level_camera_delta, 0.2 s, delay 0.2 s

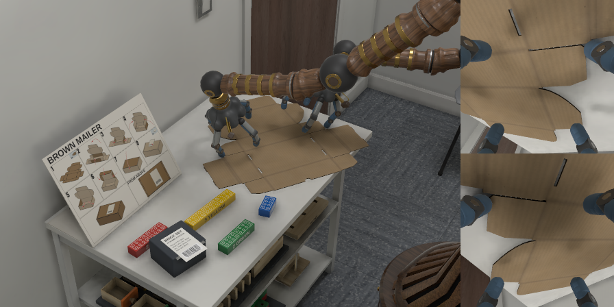R 258 1393 2074, -41 91 5, -91 -41 10, 149, tips 0 -84 179, 85 0 179, 0 85 179, -85 0 179. L 2 1393 1958, 24 91 33, -54 41 -74, 151, tips 0 86 179, 84 0 179, 0 -84 179, -84 0 179. Base. Camera 1445, -1 60 80, 100 1 0

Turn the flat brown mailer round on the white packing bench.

R516500499500493501501t500499499i500500500m500500500r500500500 L544501479501488498503t500503500i500500500m500500500r500500500 B500500500
